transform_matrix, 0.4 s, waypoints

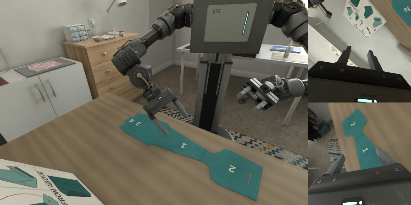R 618 -190 889, 25 67 -69, 78 -56 -26, 93. L 582 32 982, 82 -57 10, 54 70 -47, 50. Camera 1060 -144 1253, -82 -23 -53, -24 97 -4
right matrix: 0.567 0.784 0.253 0.618 0.477 -0.564 0.674 -0.190 0.671 -0.262 -0.694 0.889; gripper: 0.093
left matrix: -0.201 0.539 0.818 0.582 -0.436 0.698 -0.568 0.032 -0.877 -0.471 0.095 0.982; gripper: 0.050

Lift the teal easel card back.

right matrix: 0.338 0.910 0.241 0.646 0.678 -0.413 0.607 -0.131 0.652 -0.042 -0.757 0.866
left matrix: -0.364 0.203 0.909 0.591 -0.863 0.292 -0.412 0.037 -0.349 -0.934 0.069 0.960
